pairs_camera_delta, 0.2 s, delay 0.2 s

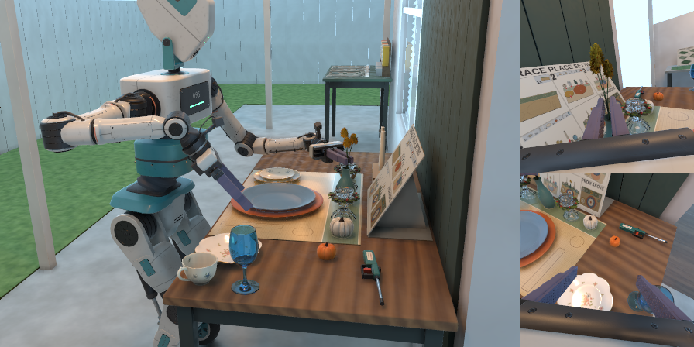R -48 60 1385, 62 70 35, 18 30 -94, 128. L 305 -46 1803, 39 29 -88, -92 15 -36, 12. Base. Camera 679, -3 -95 -31

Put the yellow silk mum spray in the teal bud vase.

R: position x=+0 y=+0 z=+0 | L: position x=+0 y=+3 z=+1 rotation rx=+0.1 ry=-0.1 rz=+0.1 grip=+24
